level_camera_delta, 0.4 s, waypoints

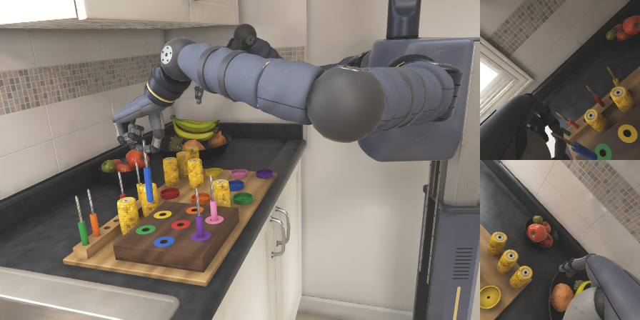R -89 191 1266, 0 100 0, -100 0 8, 96, tips 15 -12 123, 23 106 124, 6 106 125, -10 40 66, -21 39 60. L -209 214 738, -10 99 2, 91 10 -41, 0, tips 17 -37 106, 19 -53 108, 7 -45 64, -10 -42 58, -22 -41 53. Base. Camera 437, -2 31 95, 100 6 0

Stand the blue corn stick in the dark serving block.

R500500500500500500500t500500500i500500500m500500500r499500500l500500500 L526496454499489500500t501497499i501503499m500500500r500500500l500500500 B500500500
